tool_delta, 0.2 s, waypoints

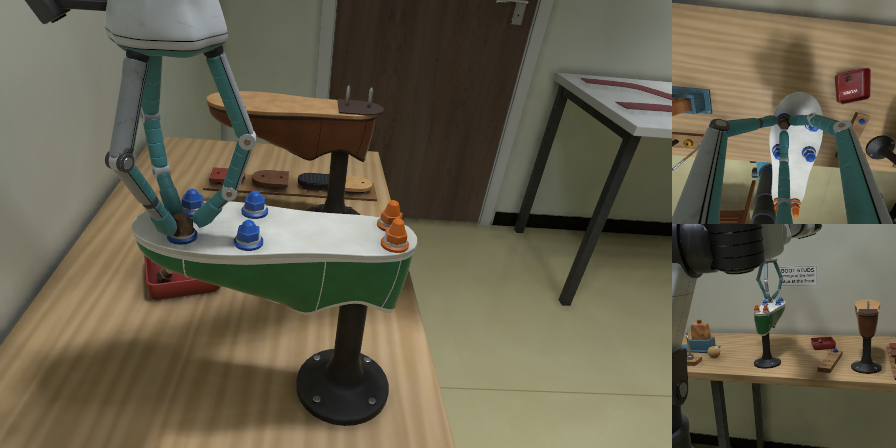R -115 237 394, 1 100 0, 39 0 92, 20, tips 0 -18 199, 14 8 199, -13 8 199. Camera 477, 5 51 86, 100 -9 0

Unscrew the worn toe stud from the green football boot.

R500499500500501569505t500499500i502502501m497502501
